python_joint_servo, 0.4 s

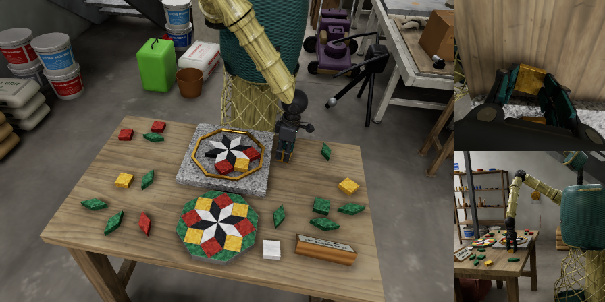R joints 126 9 35 115 116 37 11, 620 -2 33, 0 -1 -100, 89 -45 0, 49. Torso joints 635. Base. Camera 1458 -282 852, -72 5 -69, 6 100 1
arm.servo_j([2.192, 0.154, 0.608, 2.002, 2.033, 0.650, 0.190])
arm.gripper.move(0.049)
torso.move(0.635)
base.move(0.000, 0.000, 0.000)

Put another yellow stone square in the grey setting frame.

arm.servo_j([2.234, 0.182, 0.624, 2.020, 2.069, 0.681, 0.154])
arm.gripper.move(0.039)
